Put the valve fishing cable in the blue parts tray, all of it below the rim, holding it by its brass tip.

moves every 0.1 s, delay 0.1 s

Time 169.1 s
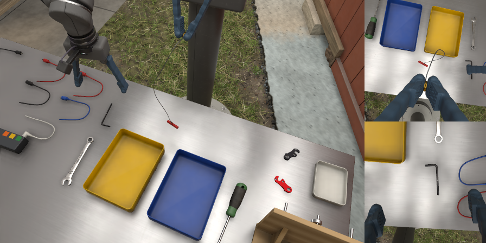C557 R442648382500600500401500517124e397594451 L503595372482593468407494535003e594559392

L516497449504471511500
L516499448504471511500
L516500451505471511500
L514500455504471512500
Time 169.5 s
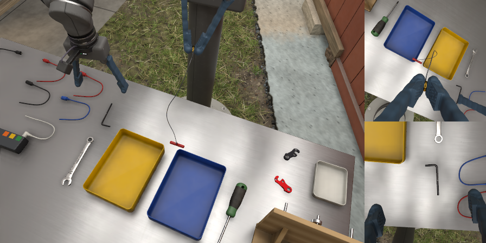C557 R442648382500600500401500517124e397594451 L507592357481592467402481504003e598559393

L513500460504471512500
L511500465504471512500e502505498
L509500471505471512500
L507500476505471512500
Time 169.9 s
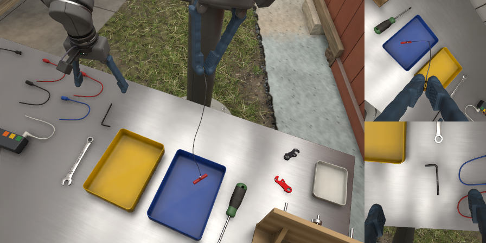C557 R442648382500600500401500517124e397594451 L512592343480592465409469473003e599560392

L506500482504474511500
L504499487503478509500
L502500493502485506500
L501500496
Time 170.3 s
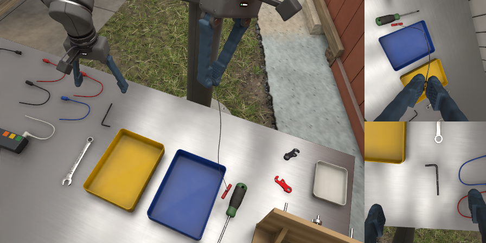C557 R442648382500600500401500517124e397594451 L514592337479591464425461446003e599561392

hold
hold
hold
hold
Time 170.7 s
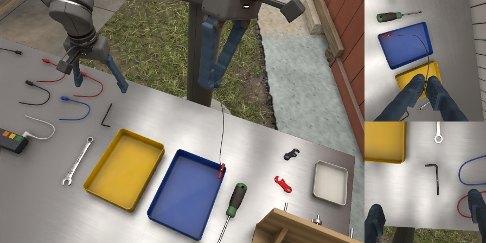C557 R442648382500600500401500517124e397594451 L514592336479591463430460441003e599560393

hold
hold
hold
hold
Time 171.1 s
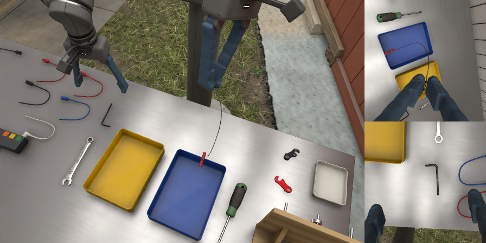C557 R442648382500600500401500517124e397594451 L514592336479591463430460441003e599560393

hold
hold
hold
hold
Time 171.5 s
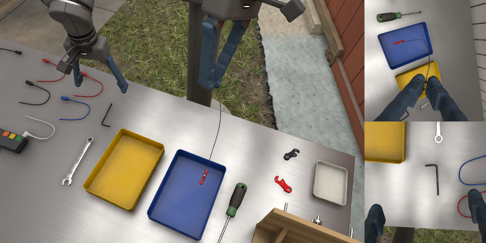C557 R442648382500600500401500517124e397594451 L514592336479591463430460441003e599560393

hold
hold
hold
hold
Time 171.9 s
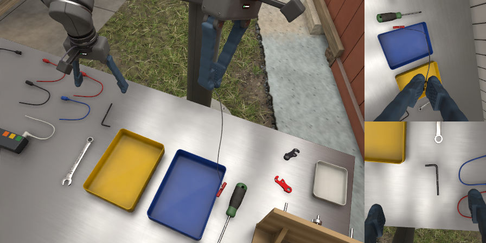C557 R442648382500600500401500517124e397594451 L514592336479591463430460441003e599560393

hold
hold
hold
hold
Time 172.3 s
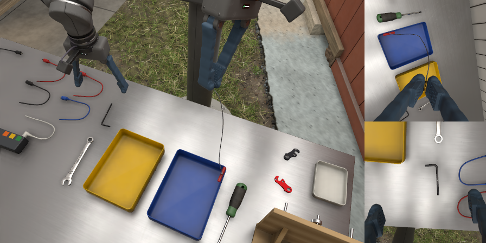C557 R442648382500600500401500517124e397594451 L514592336479591463430460441003e599560393

hold
hold
hold
hold
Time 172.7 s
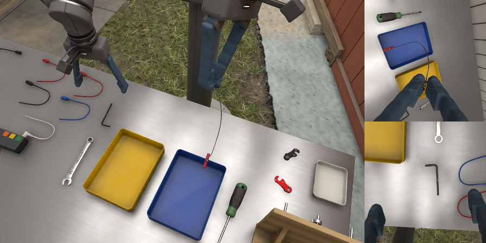C557 R442648382500600500401500517124e397594451 L514592336479591463430460441003e599560393

hold
hold
hold
hold
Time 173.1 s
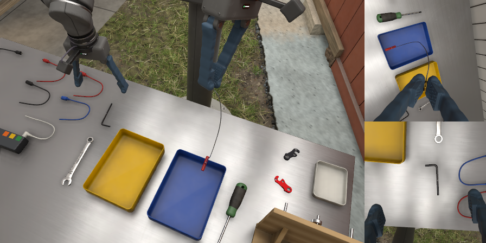C557 R442648382500600500401500517124e397594451 L514592336479591463430460441003e599560393

hold
hold
hold
hold
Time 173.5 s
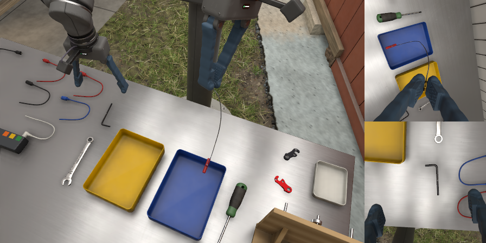C557 R442648382500600500401500517124e397594451 L514592336479591463430460441003e599560393

hold
hold
hold
hold
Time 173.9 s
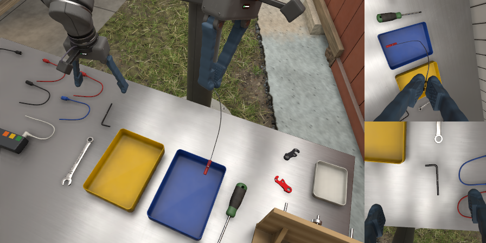C557 R442648382500600500401500517124e397594451 L514592336479591463430460441003e599560393

hold
hold
hold
hold
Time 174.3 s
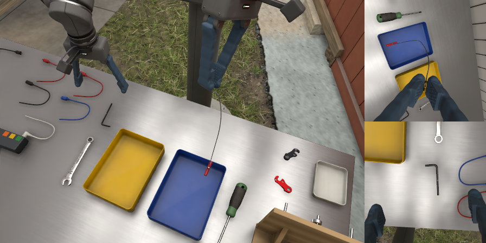C557 R442648382500600500401500517124e397594451 L514592336479591463430460441003e599560393

hold
hold
hold
hold
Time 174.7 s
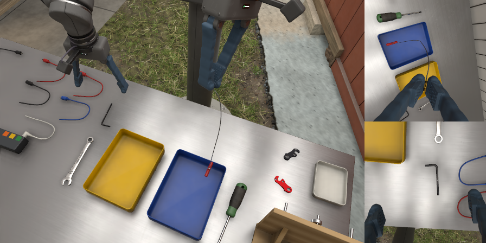C557 R442648382500600500401500517124e397594451 L514592336479591463430460441003e599560393

hold
hold
hold
hold
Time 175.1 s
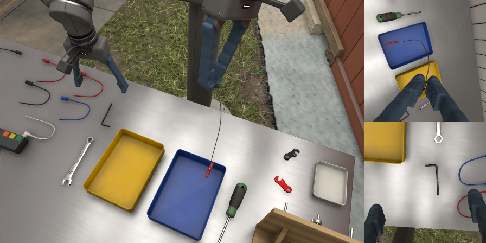C557 R442648382500600500401500517124e397594451 L514592336479591463430460441003e599560393

hold
hold
hold
hold
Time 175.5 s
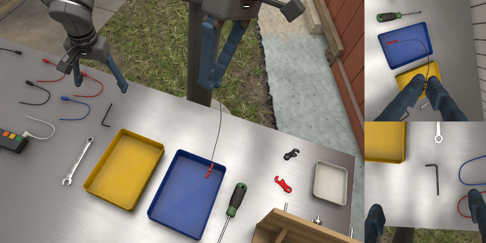C557 R442648382500600500401500517124e397594451 L514592336479591463430460441003e599560393

hold
hold
hold
hold
hold
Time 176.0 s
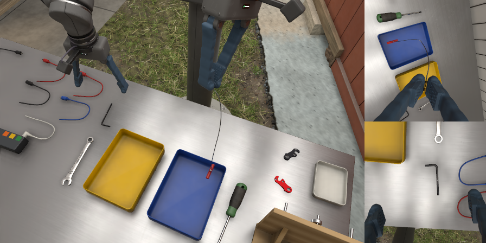C557 R442648382500600500401500517124e397594451 L514592336479591463430460441003e599560393

hold
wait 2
L502508500501500500500
L504517500502500499500
L507531499504500498500
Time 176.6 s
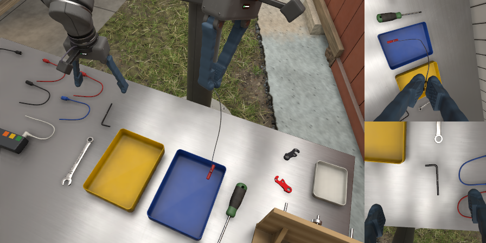C557 R442648382500600500401500517124e397594451 L514593336479591463430460441003e599560393

L509542499505500497500
L508553500506501496500
L504560500506503495500
L491564502506507494500
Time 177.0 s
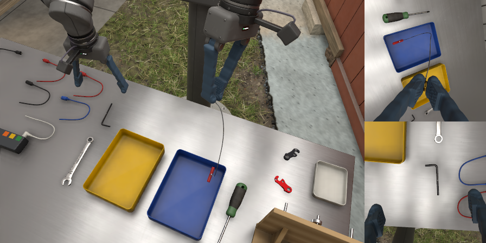C557 R442648382500600500401500517124e397594451 L516604335482593468429465439003e601565391

L478565504505511493500
L467565506505514492500
L463566505505515492500
L464566502505516492500
